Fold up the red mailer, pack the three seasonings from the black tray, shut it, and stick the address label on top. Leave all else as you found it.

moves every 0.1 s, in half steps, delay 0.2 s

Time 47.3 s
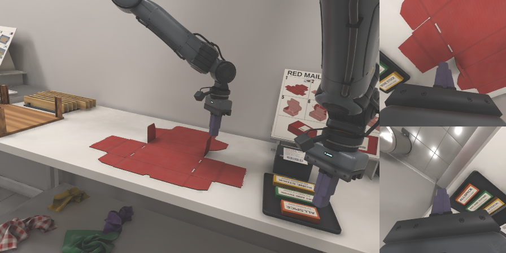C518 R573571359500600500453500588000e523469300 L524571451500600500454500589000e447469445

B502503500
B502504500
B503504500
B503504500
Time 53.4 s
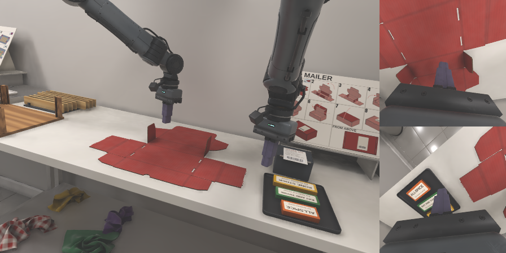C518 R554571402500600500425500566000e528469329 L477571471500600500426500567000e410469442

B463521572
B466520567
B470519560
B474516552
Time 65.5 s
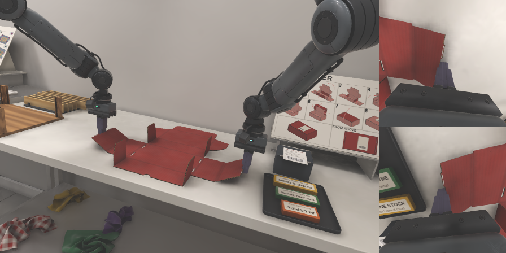C518 R551592430500600500406500533000e562482361 L420591476500600500406500533000e370483427

R440472520511500528500e494502500 L560472478491500474500e505502496
R439480521511500528500 L560480478491500474500
R440488520508500525500 L558488479491502474500
R448494519507500523500 L552494481490500477500
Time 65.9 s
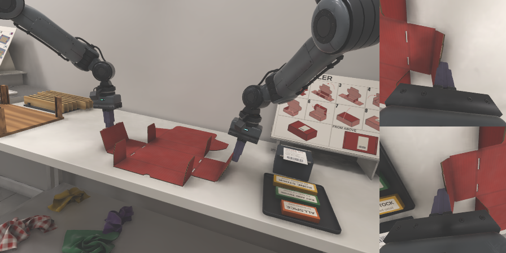C518 R541584434485599506407484532000e561482359 L429584473515599494407516532000e370483425

R468498512506500519500 L534498487493500482500
R490500503506500516500 L512502495495500485500
R522500492506500513500 L477502507495500485500
R548502482506500513500 L451500516495500485500
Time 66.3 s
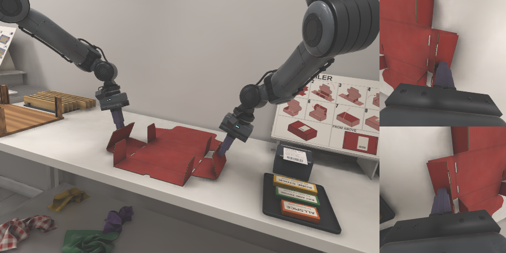C518 R531582438468594511411467531000e558484361 L440582469532594488411534531000e373485424

R557508480505500515500 L443508520495500485500
R557518480504500517500 L443518520494500484500
R551524483506500516500 L450524519493500482500
R545524485506500516500 L456524516494500484500
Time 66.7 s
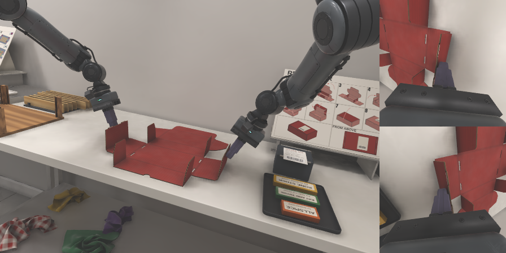C518 R539583435459590515415456529000e563482360 L432583472542590485415544529000e369483427

R541500486 L458500515
R536472490501500504540 L465472512499500496540
R506462495501500504540 L493462501499500496540
R483466504502500506540 L518466493498500494540
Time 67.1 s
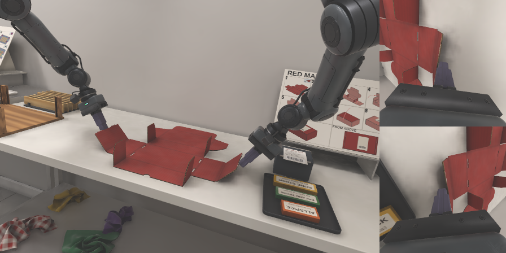C518 R549586431449584518420446528000e568481364 L422586476551584482420554527000e367482434

R481480506501500504540 L518480493497500497540
R493492504501500502534 L507492499499500498540
R498498501 L503498500500502500533
hold
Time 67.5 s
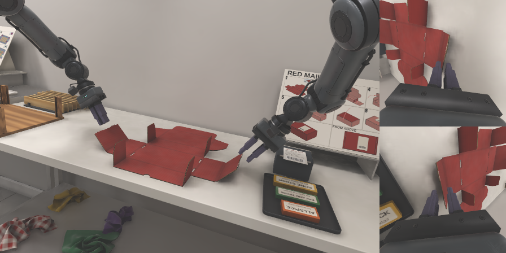C518 R548579431446582519422443527032e569479361 L422579475554582481422557527019e365480432

L500500500500500500500
hold
hold
R494516508498498501495 L510516494500498500495
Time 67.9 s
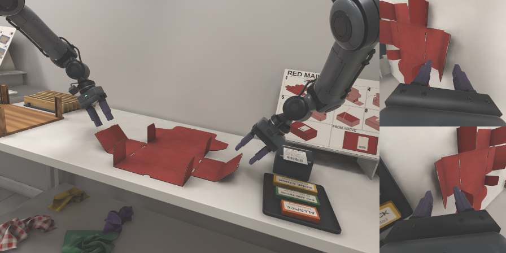C518 R548579431446582519422443527052e569479361 L422579475554582481422557527052e365480432

R486532515498498501481 L521530487500496497481
R479532515 L526530488
R474524509500500500477 L525524492500500500478
R480514507 L517516496
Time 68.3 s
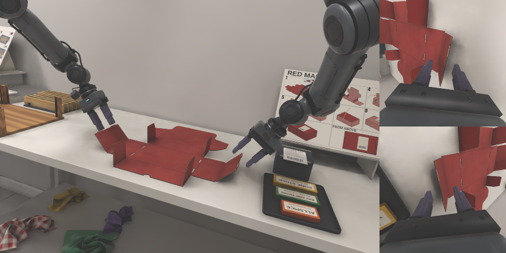C518 R546584433446582518423443526048e568481364 L425583474555581482423558526042e367481432

R490506503499500498471 L510506497500500500472
R494500500 L505502496
L502500499
hold
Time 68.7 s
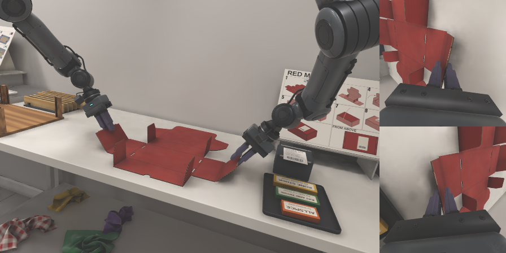C518 R542586435446582518422443527007e566483366 L429586472555581482423558526007e370483432

R498498501 L503496500501500502500
R491484502497500490500 L509484498503500510500
R483468504493500480500 L516468494507500520500
R474458507491498474500 L523456490508500528500
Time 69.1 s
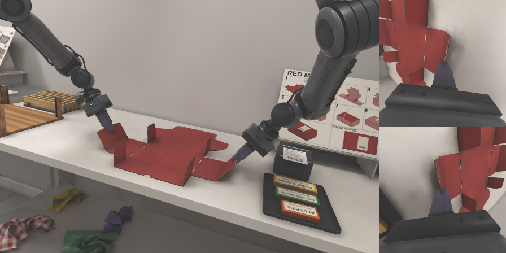C518 R542585435447583517421444527002e566483366 L429585472553583482421556527002e370483431

R468452512490498469500 L533452490510500531500
R456448516488498465500 L546450487512500535500
R445450518487500464500 L555448482513500536500
R437454522487500461500 L562454481513500539500
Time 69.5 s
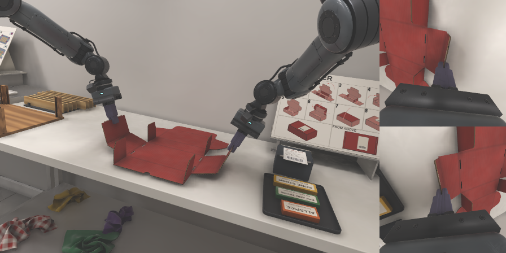C518 R537576436470595510410468531002e564481360 L434576471530595490410532530002e368481424

R433462523486498459500 L567462480514498541500
R431472525487498461500 L568472478513498539500
R436482523488498465500 L564480479512500535500
R445490518489500472500 L557490483509500529500
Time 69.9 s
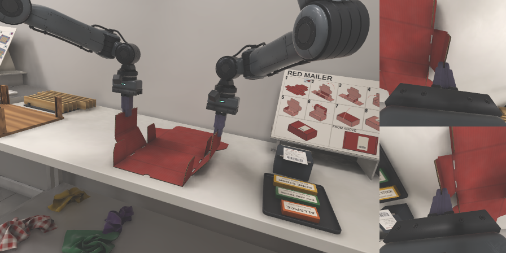C518 R524566441502600499405503532002e556486364 L447566466498600501405498532002e376486423

R459496514490500477536 L544496486507498523536
R480500507495498488500
R500502500500498503500 L498502501499500498500
R525506489506500519500 L472506508493500482500
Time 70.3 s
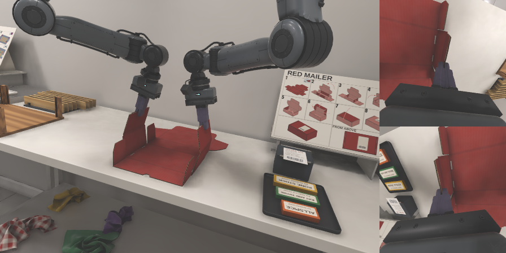C518 R514564444524597491409526531002e550492379 L457564463476597508408475531002e388492432

R547510484510500531521 L454510513490500469529
R557516480512500535500 L443516517488500465500
R558522479512500535500e523470438 L443522520488500465500e452474457
R552528481512500532500e536472459 L448528519490500467500e459476480
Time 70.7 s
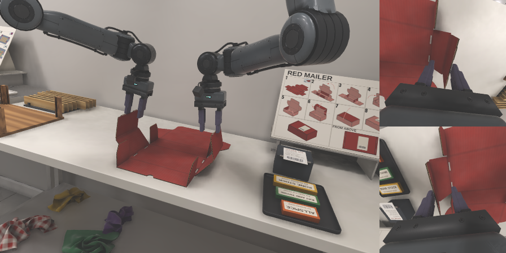C518 R521566442509600496406509532043e553490371 L450566465491600503406491532042e382489427

R546524487511500528490 L455524518491500471491e464480494
R530484482510500518500 L468486515493498482500e482490497
R511446480511500507500 L483450514496500493500
R495458475513502497500e503462436 L504458523497500500500
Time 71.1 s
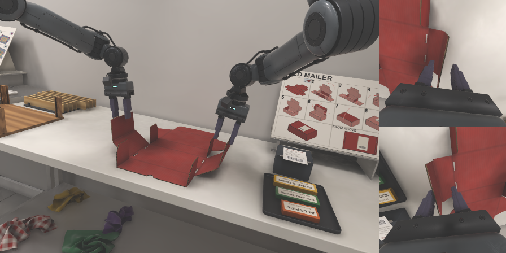C518 R532570438486599504406486531043e559484361 L439570469514599495406515531042e373484421

R477486470516502491500e508452433 L519486531495500504500e538528547
R470498465518502490500 L526498533494500505500e536526567
R471500467519502492500 L527498535494500505500e530518575
R470500465521502490500 L528498536494502505500e525510584
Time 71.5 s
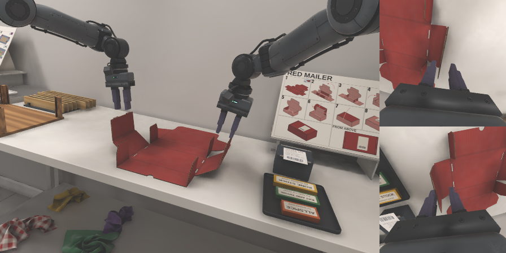C518 R530563432489598515406484530033e561475348 L440563475515599492406517531033e376486426

R468502459521504487500 L530500538494502508500e510494610
R467502455522504486500 L530502541494500508500e503482626
R465502453525502486500 L529502543492500507500e512476621
R461510449527504485500 L535506544491502508500e531474616
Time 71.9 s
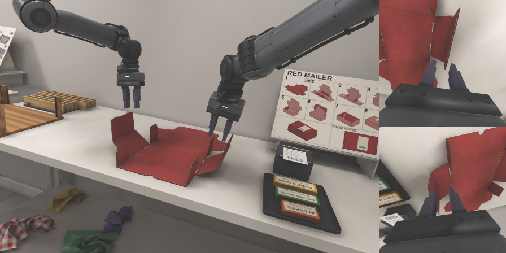C518 R523563424496595530406487530033e566466341 L447563483510599488406513531033e381488445

R452530447537506479500 L549516551488502510500e564472621
R442548447546506474500 L558526556485502513500e595472614
R445554457543504474500 L555534545485502513500e608474589
R453554469539504477500e377530510 L550542528485502513500e611476565
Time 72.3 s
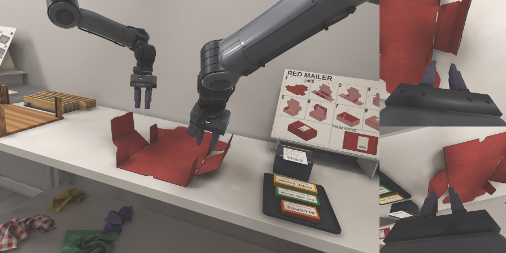C518 R514568413509584553405492530033e554465334 L456566493503598480405509531033e388483472

R459554477537504482500e375532526 L544546520486500515500e614478547
R464548476531504484500 L538542517489500512500e616480527
R473536484525502486500 L530534514492502509500e600482512
R482520492 L514518507
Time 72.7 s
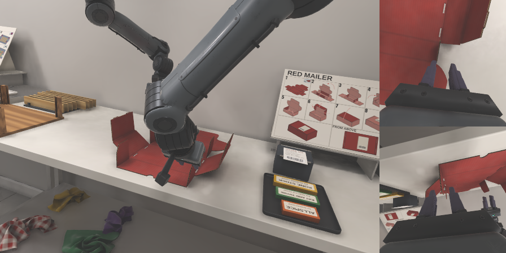C518 R504580407524562574405498532033e528472336 L467575500492595468405503531033e413477488

L501506502498500501500
R500500497
hold
R503502500500500500500 L503504497
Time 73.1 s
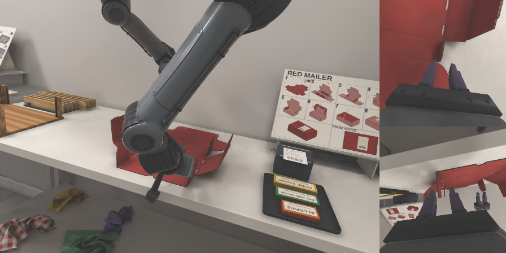C518 R501583405527555579405500532033e515476344 L470579501489593465405501532033e427475489

R514508504 L509514492501500502500
R523512512502500499500 L515526487
R521518521 L508536485
R511520528500500500491 L497542484503500500490
